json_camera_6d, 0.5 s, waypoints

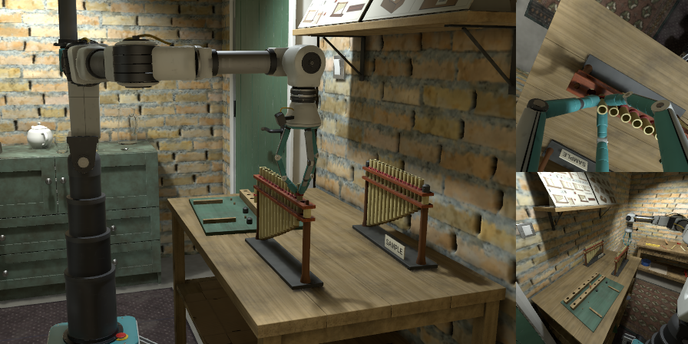R 99 38 1328, -2 98 21, -32 -21 92, 9, tips 0 -10 199, 9 5 199, -10 6 199. Base. Camera 1333, 1 -98 -20
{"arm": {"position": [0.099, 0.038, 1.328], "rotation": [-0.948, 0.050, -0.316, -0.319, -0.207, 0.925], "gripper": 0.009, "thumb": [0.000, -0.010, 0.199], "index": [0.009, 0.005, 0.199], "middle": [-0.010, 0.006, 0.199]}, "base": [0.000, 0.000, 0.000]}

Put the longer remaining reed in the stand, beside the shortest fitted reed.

{"arm": {"position": [0.099, 0.049, 1.330], "rotation": [-0.948, 0.053, -0.315, -0.319, -0.207, 0.925], "gripper": 0.014, "thumb": [0.000, -0.013, 0.199], "index": [0.012, 0.007, 0.200], "middle": [-0.013, 0.008, 0.199]}, "base": [0.000, 0.000, 0.000]}
